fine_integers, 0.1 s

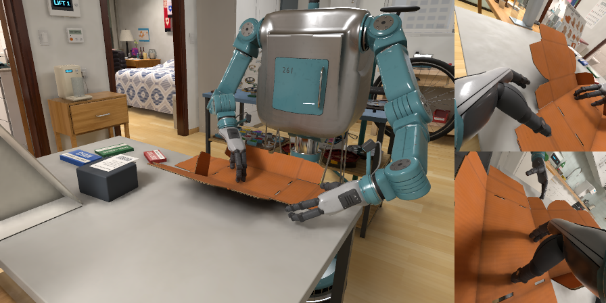R 437 -48 16, 2 1 -100, 63 78 2, 88, tips 15 -5 124, 21 99 126, 4 98 125. L 525 225 47, -42 -80 -43, -90 30 31, 96, tips 15 12 123, 21 -106 124, 5 -106 125. Base. Camera 1199 476 415, -76 -56 -34, -60 80 1
43679,-4786,1643,10420,29507,284,8822,1504,-504,12417,2138,9855,12587,411,9781,12541,52528,22527,4735,13471,-15368,4694,9600,1487,1213,12297,2143,-10599,12413,453,-10641,12477,0,0,0

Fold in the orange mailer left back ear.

43583,-4861,913,10456,29565,182,8512,1602,-16,12513,2136,9855,12588,403,10045,12626,52633,21895,4636,13466,-15366,4698,9600,1533,1149,12271,2154,-10606,12405,454,-10660,12475,0,-13,0
